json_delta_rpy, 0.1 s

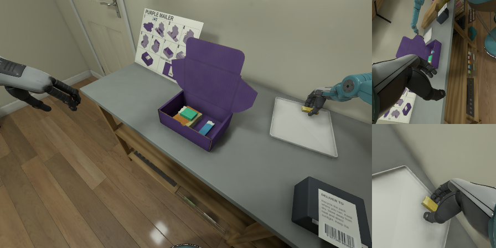R 668 -543 821, 0 -1 -100, 94 -33 1, 40, tips 15 19 124, 21 75 125, 4 74 124. L 475 330 1010, 23 3 -97, -14 99 0, 50, tips 15 -15 124, 21 -79 126, 4 -80 125. Base. Head 0 49. Camera 182 0 1274, 66 0 -75, 0 -100 0

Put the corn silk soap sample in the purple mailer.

{"right": {"grip": 0.32, "thumb": {"thumb_x": 1.0, "thumb_y": 1.1, "thumb_z": 0.0}, "index": {"index_x": 0.0, "index_y": -1.4, "index_z": 0.0}, "middle": {"middle_x": 0.0, "middle_y": -1.2, "middle_z": -0.2}}}
